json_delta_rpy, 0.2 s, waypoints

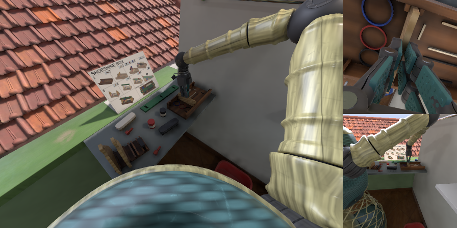R 757 -131 91, -13 -14 -98, 74 -68 0, 7. Base. Camera 128 -4 609, 66 -3 -76, -5 -100 0

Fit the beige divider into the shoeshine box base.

{"arm": {"position": {"x": 0.1, "y": 0.1, "z": -5.0}, "rotation": {"roll": 0.0, "pitch": -0.1, "yaw": 0.0}, "grip": 0.00}, "base": {"forward": 0.1, "left": 0.0, "turn_left": 0.0}}
